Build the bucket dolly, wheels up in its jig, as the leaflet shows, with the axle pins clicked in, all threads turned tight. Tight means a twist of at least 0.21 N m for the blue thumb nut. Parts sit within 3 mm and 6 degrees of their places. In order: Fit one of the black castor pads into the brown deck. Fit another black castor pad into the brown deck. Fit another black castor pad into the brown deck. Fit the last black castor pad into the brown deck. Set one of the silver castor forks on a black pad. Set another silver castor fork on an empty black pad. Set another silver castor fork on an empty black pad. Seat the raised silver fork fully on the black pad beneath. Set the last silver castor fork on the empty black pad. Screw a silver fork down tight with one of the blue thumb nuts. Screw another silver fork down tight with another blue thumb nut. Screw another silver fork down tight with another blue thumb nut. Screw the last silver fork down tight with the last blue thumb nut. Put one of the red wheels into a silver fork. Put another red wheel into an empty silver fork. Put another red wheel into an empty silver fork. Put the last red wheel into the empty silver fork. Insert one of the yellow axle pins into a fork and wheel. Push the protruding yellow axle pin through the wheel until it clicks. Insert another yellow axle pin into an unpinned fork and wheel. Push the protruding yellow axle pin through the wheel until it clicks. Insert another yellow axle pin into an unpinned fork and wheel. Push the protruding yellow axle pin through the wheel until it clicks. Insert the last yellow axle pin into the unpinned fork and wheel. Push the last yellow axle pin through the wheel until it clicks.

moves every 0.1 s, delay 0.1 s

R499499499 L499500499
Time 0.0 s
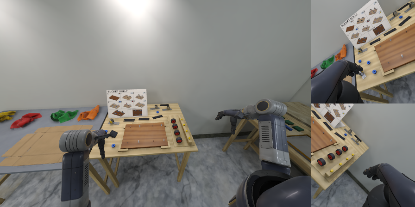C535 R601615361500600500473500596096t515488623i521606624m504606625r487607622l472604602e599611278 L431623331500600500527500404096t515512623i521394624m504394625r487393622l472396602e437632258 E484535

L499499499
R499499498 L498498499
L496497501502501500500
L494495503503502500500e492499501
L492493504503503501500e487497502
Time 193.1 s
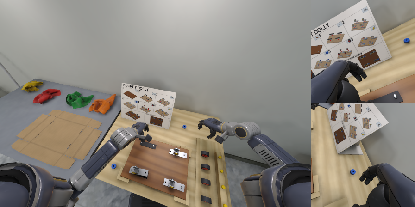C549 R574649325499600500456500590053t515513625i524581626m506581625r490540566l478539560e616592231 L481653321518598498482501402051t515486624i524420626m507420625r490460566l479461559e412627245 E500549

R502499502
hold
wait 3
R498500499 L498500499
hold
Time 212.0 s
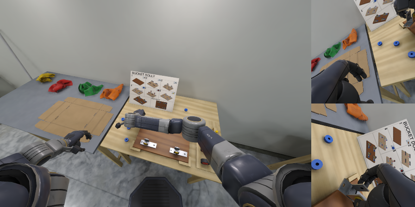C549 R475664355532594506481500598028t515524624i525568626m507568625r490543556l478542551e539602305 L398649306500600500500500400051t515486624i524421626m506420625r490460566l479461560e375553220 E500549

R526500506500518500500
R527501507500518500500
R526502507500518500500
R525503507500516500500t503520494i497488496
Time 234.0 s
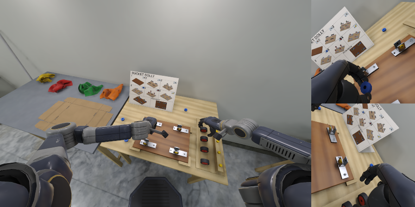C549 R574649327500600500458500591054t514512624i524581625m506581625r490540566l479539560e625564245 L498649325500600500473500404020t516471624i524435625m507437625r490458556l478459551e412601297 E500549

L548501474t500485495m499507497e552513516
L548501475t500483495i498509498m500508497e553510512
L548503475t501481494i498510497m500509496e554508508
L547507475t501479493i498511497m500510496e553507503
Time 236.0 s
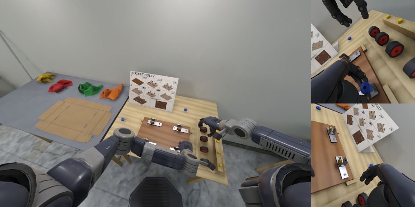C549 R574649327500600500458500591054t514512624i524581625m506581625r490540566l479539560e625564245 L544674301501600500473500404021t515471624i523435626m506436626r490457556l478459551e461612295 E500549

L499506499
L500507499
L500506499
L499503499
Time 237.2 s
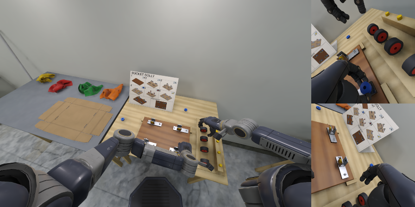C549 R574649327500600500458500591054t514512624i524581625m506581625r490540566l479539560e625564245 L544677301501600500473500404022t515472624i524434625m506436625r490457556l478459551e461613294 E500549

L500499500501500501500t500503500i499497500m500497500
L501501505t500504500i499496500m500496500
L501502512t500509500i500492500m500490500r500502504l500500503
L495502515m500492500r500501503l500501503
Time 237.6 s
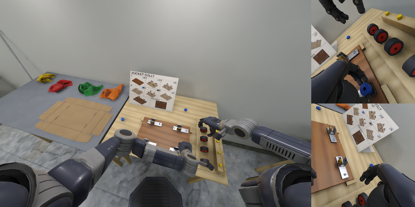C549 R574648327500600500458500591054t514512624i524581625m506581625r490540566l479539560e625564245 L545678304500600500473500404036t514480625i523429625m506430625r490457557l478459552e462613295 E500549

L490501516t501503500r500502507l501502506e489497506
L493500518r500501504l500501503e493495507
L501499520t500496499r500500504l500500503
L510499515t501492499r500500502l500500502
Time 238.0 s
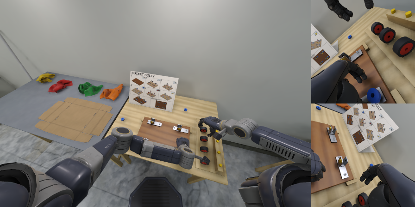C549 R574649327500600500458500591054t514512624i524581625m506581625r490540566l479539560e625564245 L543678311500600500473500404049t513489624i523425625m506425625r490459563l478460557e459611297 E500549

L518498507t503491499r500500502
L519498496t506492500r500500502
L517499486t509495500r500500502l500500501
L508500479t509501501r500501501
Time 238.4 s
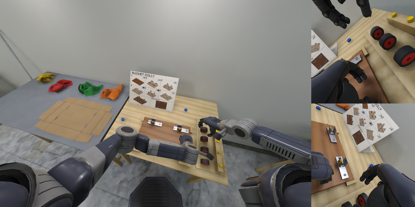C549 R574649327500600500458500591054t514512624i524581625m506581625r490540566l479539560e625564244 L550678311500600501473501404033t512473622i523425625m506425625r490459565l478460558e466610295 E500549

L497501477t507507502
L487501481t503510502l501501501e492504499
L480501490t498511502
L479501502t495510501
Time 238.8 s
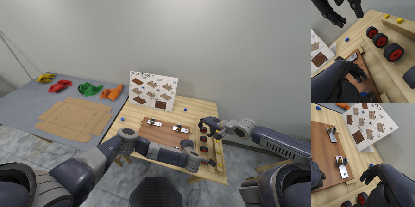C549 R574649327500600500458500591054t514512624i524581625m506581625r490540566l479539560e624564245 L546678305500600501473501404040t525479624i523425625m506425625r490460566l479461560e463612295 E500549

L481501511t493507501
L490500518t492501500
R499500499 L501499520500500500500t491496500
L511499516t494492499
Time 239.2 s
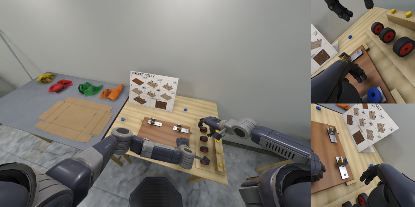C549 R574649327500600500458500591054t514512624i524581625m506581625r490540566l479539560e625564245 L543678311500600500473500404052t514492625i523425625m506425625r490460566l479461560e459612297 E500549

L517499508t498490499
L518499497t503489500e520494499
L516499486t508492500e518496497
L508499479t510498501e511500496
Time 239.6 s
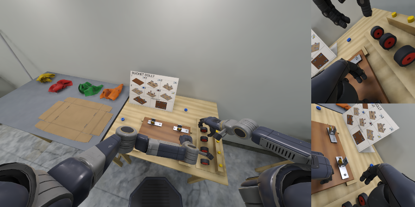C549 R574649326500600500458500591054t514512624i524581625m506581625r490540566l479539560e625564244 L550678311500600500473500404034t507473623i523425625m506425625r490460566l479461560e466609296 E500549

L498500476t510505502
L488501480t507511502
L480502488t502515502
L477503500t496517502
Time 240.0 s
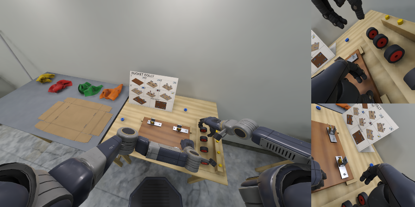C549 R574649327500600500458500591054t514512624i524581625m506581625r490540566l479539560e624564245 L546678305501600500473500404034t526474623i523425625m506425625r490460566l479461560e462611295 E500549

L480502510t493515502
L489501519t489506501
L500500521t491498500
L510499516t491492500e511492505
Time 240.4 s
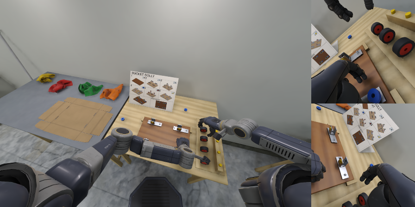C549 R574649327500600500458500591054t514512624i524581625m506581625r490540566l479539560e625564245 L543678311500600500473500404056t515496625i523425625m506425625r490460566l479461560e459612297 E500549

L517499508t496487499
L519499498t502486500
L517498487t509488500
L509499479t511495501
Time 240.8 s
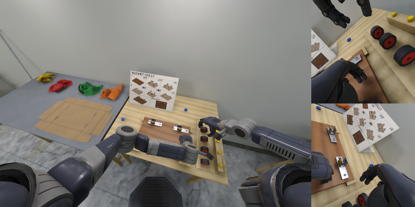C549 R574649326500600500458500591054t514512624i524581625m506581625r490540566l479539560e625564244 L550678311500600500473500404036t506475623i523425625m506425625r490460566l479461560e466609296 E500549

L498501476t511502501
L487501480t508509502
L480502488t503514502e485504501
L478502500t496517502
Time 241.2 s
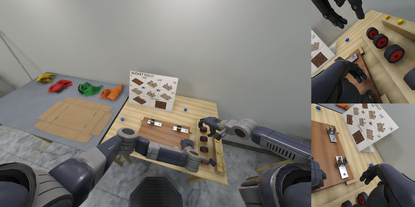C549 R573649327500600500458500591054t514512624i524581625m506581625r490540566l479539560e624564245 L547678305501600500473501404032t526471623i523425625m506425625r490460566l479461560e462611295 E500549

L480502510t493517502
L487502518t488511501
L498501521t487500500
L509500518t490492500
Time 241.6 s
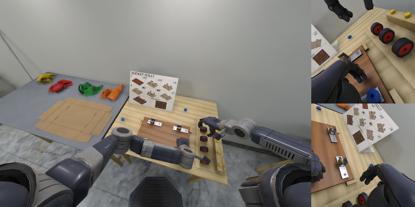C549 R574649327500600500458500591054t514512624i524581625m506581625r490540566l479539560e625564245 L543678311500600500473500404058t517498624i523425625m506425625r490460566l479461560e459611297 E500549

L517499510t493485500
L519498498t501483500
L517498488t509483501
L510499480t512488501e512499497
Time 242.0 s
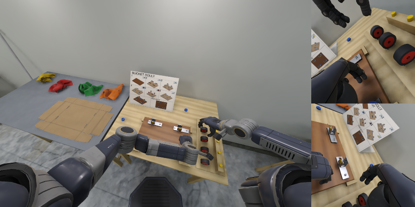C549 R574649326500600500458500591054t514512624i524581625m506581625r490540566l479539560e625564244 L549678312499600500473500404037t502477622i523425625m506425625r490460566l479461560e466610296 E500549

L500500476t515498502
L489501480t512508503
L481502487t509515504
L479502497t502521504
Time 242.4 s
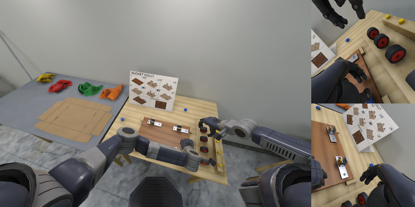C549 R574649326500600500458500591054t514512624i524581625m506581625r490540566l479539560e624564244 L546677306501600501473501404023t525462621i523425625m506425625r490460566l479461560e462611295 E500549

L480502506t495526504
L486503512t488529504
L493503515t480529503
L502504512t475526502e509493503
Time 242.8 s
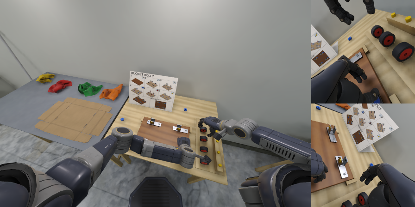C549 R573649327500600500458500591054t514512624i524581625m506581625r490540566l479539560e624564245 L544677311502600500474501403039t537478623i523425625m506425625r490460566l479461560e459611297 E500549

L508504506t472521501
L510504496t472514500
L508504487t475510499
L501503481t479507498
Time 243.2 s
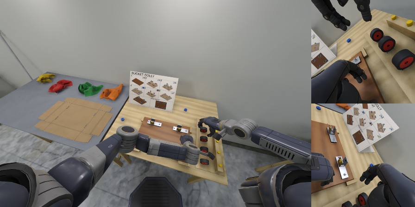C549 R573649327500600500458500591054t514512624i524581625m506581625r490540566l479539560e624564244 L550678311501600500475500403049t518488625i523425625m506425625r490460566l479461560e466609296 E500549

L494503479t481506498
L492501486t484504498
L495500495t488499498
Lt497494499
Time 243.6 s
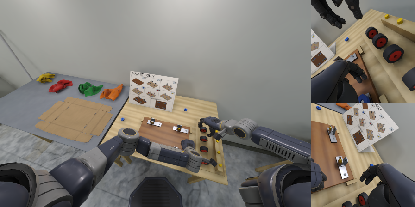C549 R574649327500600500458500591054t514512624i524581625m506581625r490540566l479539560e625564245 L549678306500600500474500403055t501494623i523425625m506425625r490460566l479461560e466611295 E500549

Lt501492500
Lt504490501
L499499500t506488501
L493499499t509486501
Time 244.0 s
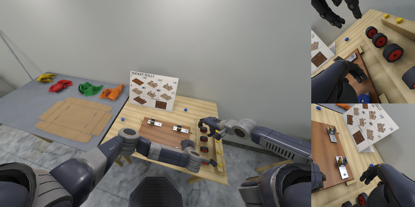C549 R574649327500600500458500591054t514512624i524581625m506581625r490540566l479539560e625564245 L549678305500600500474500404052t502492623i523425625m506425625r490460566l479461560e466611295 E500549

L485499497t510485500e488502503
L482500502t510485500e484502505
L483500511t506488499
L489499518t503489499
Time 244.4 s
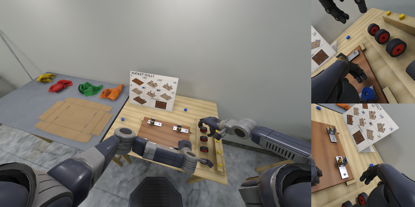C549 R574648327500600500458500591054t514512624i524581625m506581625r490540566l479539560e625564245 L543678306500600500473500404046t516485625i523425625m506425625r490460566l479461560e460612297 E500549

L498499521t501488499
L509499518t503488499
L517498511t504489499
L520498499t506493499
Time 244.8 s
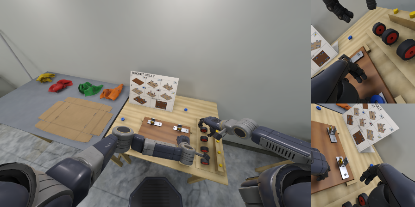C549 R574649327500600500458500591054t514512624i524581625m506581625r490540566l479539560e625564245 L546678313500600500473500404034t516474624i523425625m506425625r490460566l479461560e462610297 E500549

L516499489t501503500
L507499483t499508501e511498497
L498499481t498508501
L489500484t498507501
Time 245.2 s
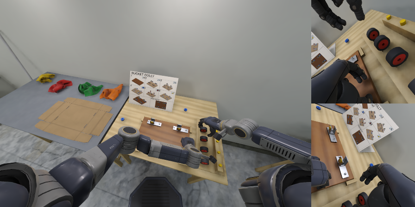C549 R574649327500600500458500591054t514512624i524581625m506581625r490540566l479539560e624564245 L550678308500600501474501404034t519474623i523425625m506425625r490460566l479461560e466610296 E500549

L481501488t495510501
L479500499t494508500
L479501508t489509500
L485501516t488509501
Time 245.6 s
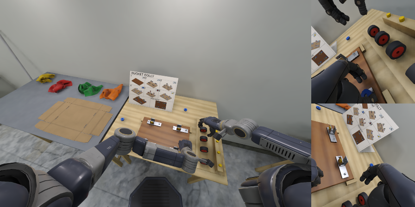C549 R573649327500600500458500591054t514512624i524581625m506581625r490540566l479539560e624564245 L544678306501600500474500404043t529482624i523425625m506425625r490460566l479461560e459612296 E500549

L491501521t482505500
L500501520t479498500e506492506
L507501517t474490499
L510500509t473483499
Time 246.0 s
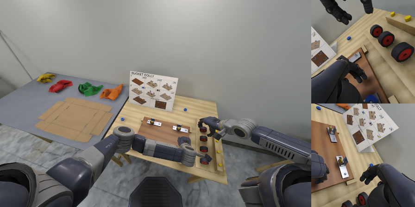C549 R573649327500600500458500591054t514512624i524581625m506581625r490540566l479539560e624564246 L547678311501600499474499403062t525501624i523425625m506425625r490460566l479461560e462610298 E500549

L510500500t477476498
L505500494t481472497
L497500489t487471497
L488500491t492473496
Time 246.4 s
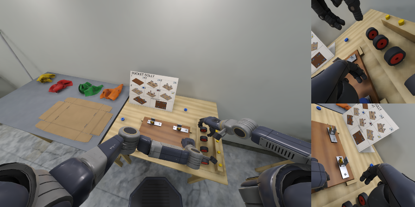C549 R574649327500600500458500591054t514512624i524581625m506581625r490540566l479539560e624564246 L550678306500600499474500403048t508488624i523425625m506425625r490460566l479461560e466610296 E500549

L481500495t495477496
L481500496t495483496e487503502
L485500494t492488497e493501501
L489500496501489501500t489494498e506502495
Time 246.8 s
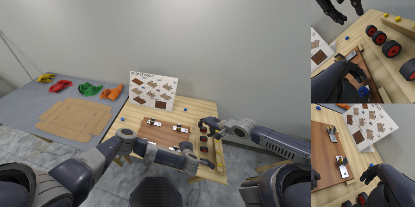C549 R573649327500600500458500591054t514512624i524581625m506581625r490540566l479539560e624564245 L545678302501600500474500404030t517470622i523425625m506425625r490460566l479461560e462612295 E500549

L492499500500474501500t488499499e522503488
L497499501500466500500t495501500e532501484
L500500500500464500500t497502500
L500499499500474501500t499504500
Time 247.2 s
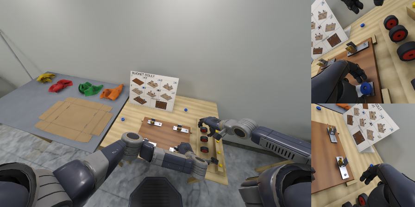C549 R574649327500600500458500591054t514512624i524581625m506581625r490540566l479539560e625564245 L545678302501600500520500402032t505472622i523425625m506425625r490460566l479461560e474613289 E500549

L499499498500489501500t505507501
Lt509508502
Lt509507502
hold
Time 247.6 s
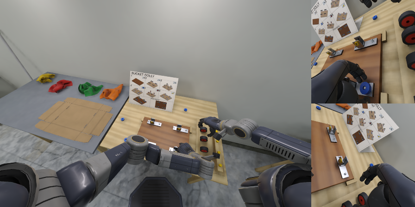C549 R574649327500600500458500591054t514512624i524581625m506581625r490540566l479539560e625564245 L544678301500600500529500404040t513480624i523425625m506425625r490460566l479461560e476612287 E500549

hold
L500500499500501500500t501494500i500504500m500505500
L500500500500502500500t500494500
Li500504500m501505500
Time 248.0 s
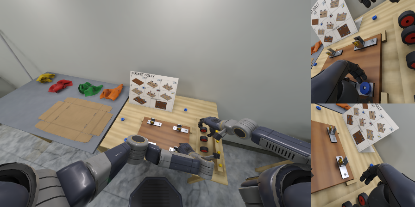C549 R574649327500600500458500591054t514512624i524581625m506581625r490540566l479539560e625564245 L544678302500600500528500404034t515477624i523428625m506428625r490460566l479461560e476612287 E500549

L499500500500502500500t500496500i500504500m501505500
L499500499500503500500t500496500i500504500m500505500
L499500499501503499500t500496500i500504500m500505500
L499499499501503499500t500495500i500504500m500505500
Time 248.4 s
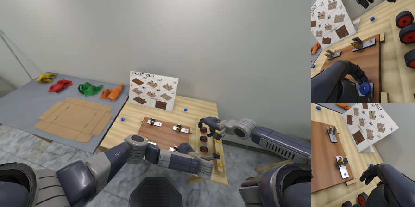C549 R574649327500600500458500591054t514512624i524581625m506581625r490540566l479539560e625564245 L545679302500600500524500403025t515473625i523432625m506434625r490460566l479461560e475613288 E500549

L499500499500504500500t500501500i500504500m500500499
L499500499500504500500i500504500m500500499
L499500499500504500500t500500499i500504500
L499500499500509500500t501485496i500504498m500506498r500500499l500500499
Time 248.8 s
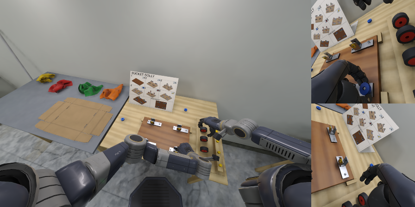C549 R574649327500600500458500591054t514512624i524581625m506581625r490540566l479539560e625564245 L545679302500600501519501402025t515474625i524436626m506434625r490460566l479461560e473613288 E500549

L499500498500515500500t502472491i499510496m499513496r500500497l500500497
L499500499500518500500t503464485i498516494m499517493l501500497e484499510
L499499499500519500500t503466486i497517494r500500497
L499499499500519500500t501470488i497516495m500514494r500500497l501499497
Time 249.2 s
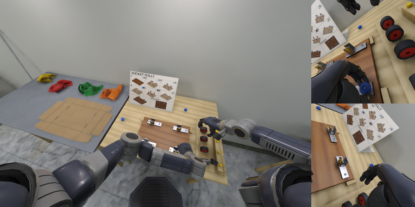C549 R574649327500600500458500591054t514512624i524581625m506581625r490540566l479539560e625564245 L544679302500600501494501400019t518470624i524435625m506437625r490460563l479461557e467613292 E500549

L500499499500519500500t500468486i497518494m500515493
L500499499500518499500r500500497l500500498
L500499499500518499500t497468486r500500497l500500498e485495510
L501499499500519500500t495468486m500513494l500500498
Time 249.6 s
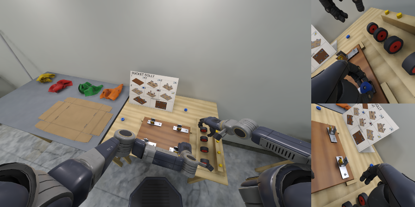C549 R574649327500600500458500591054t514512624i524581625m506581625r490540566l479539560e625564245 L544679302500600501467501406018t522469624i524435625m506438624r491460559l479461554e460613295 E500549

L501499499500519500500
L501499498500519500500t493468486r499499499l500499499
L501499498500519500500
L501499498499519499500e488490512
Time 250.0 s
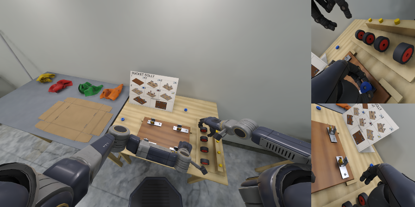C549 R574649327500600500458500591054t514512624i524581625m506581625r490540566l479539560e625564245 L544679302499600501442500418018t522469624i523435625m505438624r490460558l479460552e454610299 E500549

L501499498499518499500t491469486r500499499l500499499
L501499498500512500500
hold
Lt489469486r500498499
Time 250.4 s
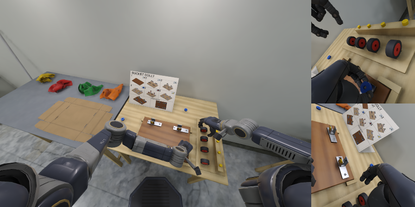C549 R574649326500600500458500591054t514512624i524581625m506581625r490540566l479539560e625564244 L544679302499600501430500429017t522469624i523435625m505439624r490459557l478459551e452607302 E500549

hold
Lt496476491i498514495m500509496r500499500
Lt497492498i500505499m500503499r500501500
L501498498500498499500t500501500i500499500m500499500
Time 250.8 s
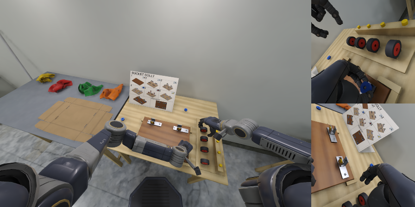C549 R574649327500600500458500591054t514512624i524581625m506581625r490540566l479539560e625564244 L544679302499600501430500429018t522470624i523435625m504439624r490458556l478459551e451607302 E500549

L501498498500482499500t500502500i500498500m501498500r500501500
L501498498499464500500t499503500i500497500m501496500e525515482
L501499498500455500500t500503500i500496500m500496500
L500499498501453500500t497507500i500494500m501492500r500502503l500500503e540508478
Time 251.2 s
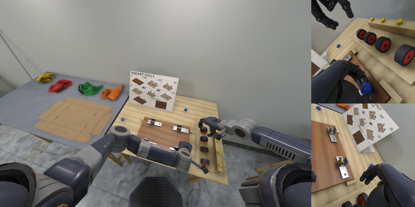C549 R574649327500600500458500591054t514512624i524581625m506581625r490540566l479539560e625564245 L545678302500600500467500406026t522474624i524431625m505434624r490459556l478459551e460613295 E500549

L498500499500453500500t495506500i500496500r500501506l500501503
L498500500500456500500t495504500m501495501l501502506
L498500498501473500500r500500503
L499499498501491500500t498500500r500500502l500500503
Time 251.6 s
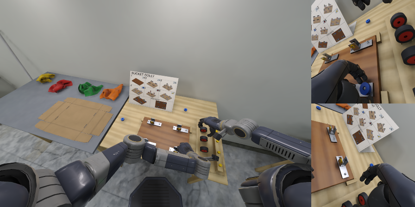C549 R574649327500600500458500591054t514512624i524581625m506581625r490540566l479539560e624564245 L544678302500600500524500403037t517479624i524428625m506427625r490460562l479461557e474614287 E500549

Lr500500502l500500502
Lr500500502
Lr500500502
Lr500500502l500500501
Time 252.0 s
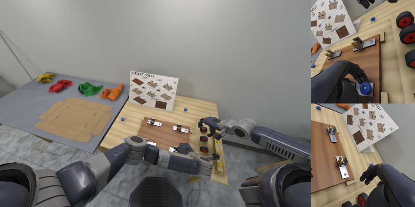C549 R574649327500600500458500591054t514512624i524581625m506581625r490540566l479539560e625564245 L544678302500600500525500403037t515479624i524428625m506427625r490460565l479461559e475613287 E500549

Lt500495500i500505500m500505500
L499499500500502500500
L499499500500503500500i500505500m500505500
L498500499500504500500t500496500i500505500m500505500
L499500499500504500500i500505500m500505500
